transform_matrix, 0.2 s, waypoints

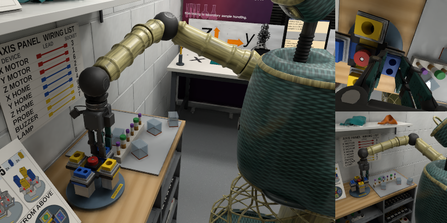R 641 278 135, 0 0 -100, -5 -100 0, 29. Camera 276 907 653, 20 -86 -48, -97 -24 3
matrix: 0.999 -0.052 -0.002 0.641 -0.052 -0.999 -0.001 0.278 -0.002 0.001 -1.000 0.135; gripper: 0.029

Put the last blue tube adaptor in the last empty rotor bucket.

matrix: 0.999 -0.047 -0.002 0.641 -0.047 -0.999 -0.001 0.278 -0.002 0.001 -1.000 0.134; gripper: 0.019
